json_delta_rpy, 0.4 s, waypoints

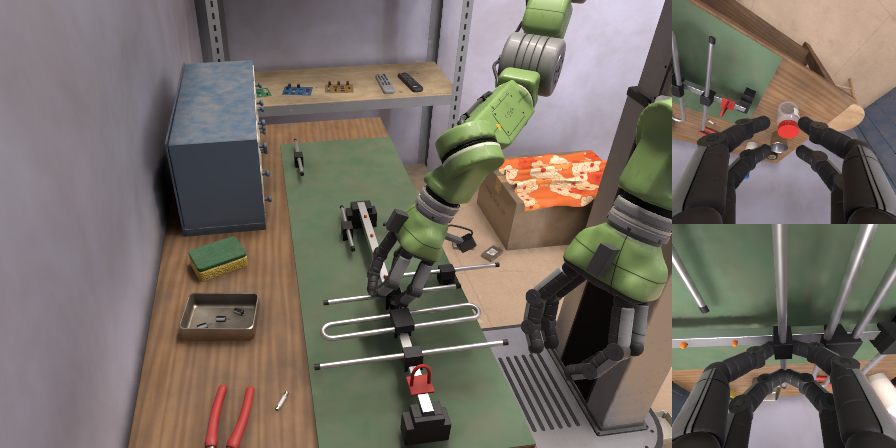R 500 209 88, 44 5 -89, -2 100 5, 13, tips 18 -15 145, 18 14 145, -18 5 145, -18 -3 145. L 360 466 209, 37 20 -91, -48 88 0, 30, tips 19 23 147, 18 -23 146, -18 -22 146, -18 22 146. Base. Camera 660 844 683, -11 -80 -58, -99 14 -1

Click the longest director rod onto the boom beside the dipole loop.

{"right": {"position": {"x": -0.4, "y": -0.9, "z": -4.7}, "rotation": {"roll": -0.2, "pitch": 0.0, "yaw": 0.1}, "grip": 0.12, "thumb": {"thumb_x": 0.2, "thumb_y": -1.9, "thumb_z": 0.4}, "index": {"index_x": 0.0, "index_y": 1.2, "index_z": 0.2}, "middle": {"middle_x": 0.0, "middle_y": 1.2, "middle_z": 0.2}, "ring": {"ring_x": 0.0, "ring_y": -1.2, "ring_z": 0.2}}, "left": {"position": {"x": -0.2, "y": -0.4, "z": 0.1}, "index": {"index_x": 0.0, "index_y": 0.3, "index_z": -0.1}, "middle": {"middle_x": 0.0, "middle_y": -0.1, "middle_z": -0.1}, "ring": {"ring_x": 0.0, "ring_y": 0.1, "ring_z": -0.1}}}
